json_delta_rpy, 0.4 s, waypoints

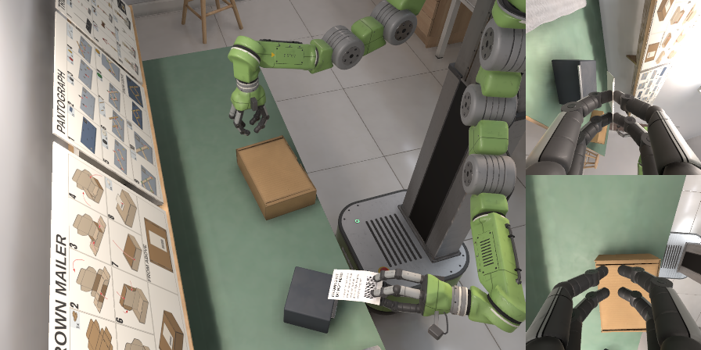R 600 -105 955, 0 0 -100, -100 -9 0, 13, tips 18 -14 147, 18 14 146, -18 14 146, -18 -14 146. L 473 483 965, 84 -53 -14, 12 -7 99, 0, tips 18 5 146, 18 -6 146, -18 -6 145, -18 6 145. Base. Camera 845 887 1919, -18 -63 -76, -96 29 -1

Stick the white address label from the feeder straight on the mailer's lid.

{"right": {"position": {"x": 0.8, "y": 0.8, "z": -0.5}, "thumb": {"thumb_x": 0.0, "thumb_y": 0.0, "thumb_z": 0.8}, "index": {"index_x": 0.0, "index_y": 0.1, "index_z": -0.2}, "middle": {"middle_x": 0.0, "middle_y": 0.3, "middle_z": 0.0}, "ring": {"ring_x": 0.0, "ring_y": -0.4, "ring_z": 0.1}}, "left": {"position": {"x": -1.0, "y": 1.3, "z": 7.2}, "rotation": {"roll": -0.3, "pitch": -0.2, "yaw": -0.3}, "thumb": {"thumb_x": 0.0, "thumb_y": -13.8, "thumb_z": -6.6}, "index": {"index_x": 0.0, "index_y": 17.6, "index_z": -9.5}, "middle": {"middle_x": 0.0, "middle_y": 16.8, "middle_z": -8.6}, "ring": {"ring_x": 0.0, "ring_y": -16.1, "ring_z": -8.4}}, "base": {"forward": 0.0, "left": 0.1, "turn_left": 0.0}}
